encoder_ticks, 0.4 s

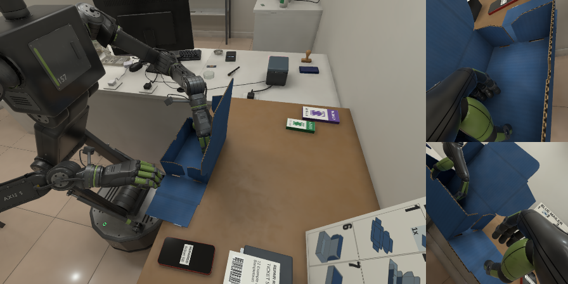R joints -18 52 -13 130 9 -26 30, 408 -209 69, 52 17 -84, 74 39 54, 38, tips 15 20 124, 21 74 125, 4 73 125, -13 73 121, -27 76 109. L joints 45 23 -56 87 56 -62 -9, 503 18 16, -3 -2 -100, -55 84 0, 55, tips 15 -11 124, 21 -80 125, 4 -81 124, -13 -83 122, -27 -85 109. Torso joints 424. Base. Camera 708 -509 609, -20 67 -72, 97 24 -6
1844,2635,1901,3529,2147,1755,2392,38,15,20,124,21,74,125,4,73,125,-13,73,121,-27,76,109,2564,2309,1414,3043,2684,1343,1951,55,15,-11,124,21,-80,125,4,-81,124,-13,-83,122,-27,-85,109,424,0,0,2048

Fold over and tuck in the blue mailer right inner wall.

1747,2634,1928,3471,2044,1973,2315,51,15,13,124,21,81,125,4,81,125,-13,81,121,-27,83,109,2556,2306,1406,3029,2680,1344,1947,54,15,-12,124,21,-81,125,4,-82,125,-13,-83,122,-27,-85,109,423,0,0,2048
